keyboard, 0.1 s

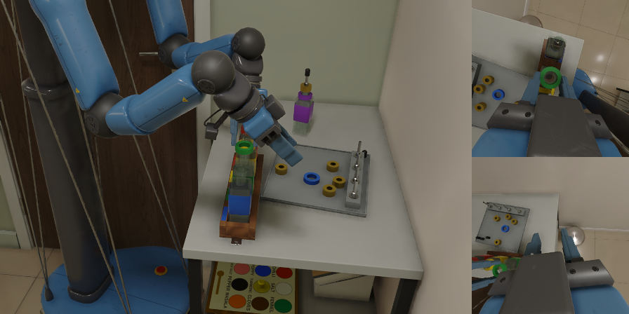R 116 516 828, 66 74 8, 12 0 -99, 42. L 34 614 1024, -2 91 -42, -100 0 5, 40. Base. Camera 807, 1 54 84, 100 -2 0

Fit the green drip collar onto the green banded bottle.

L> f3 x8
